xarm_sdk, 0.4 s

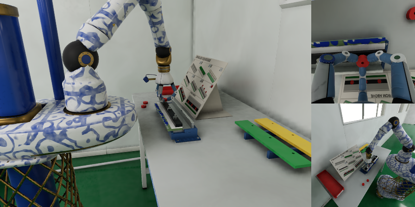R 393 286 76, 0 0 -100, 57 82 0, 24, tips 0 -21 132, 18 8 132, -16 8 132. Base. Camera 176 -765 406, 15 94 -30, 98 -17 -4
arm.set_servo_cartesian([392.9, 286.4, 75.6, -179.9, -0.1, 145.5])
arm.set_gripper_position(141)
arm.move_thumb(0.0, -21.3, 132.2)
arm.move_index(18.1, 8.4, 132.2)
arm.move_middle(-16.4, 7.9, 132.1)
base.move(0.0, 0.0, 0.0)

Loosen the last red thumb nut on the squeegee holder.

arm.set_servo_cartesian([393.7, 290.6, 76.6, -180.3, 0.3, 200.8])
arm.set_gripper_position(55)
arm.move_thumb(0.0, -13.3, 128.2)
arm.move_index(8.3, 4.1, 126.4)
arm.move_middle(-5.8, 4.5, 126.1)
base.move(0.1, 0.1, 0.0)
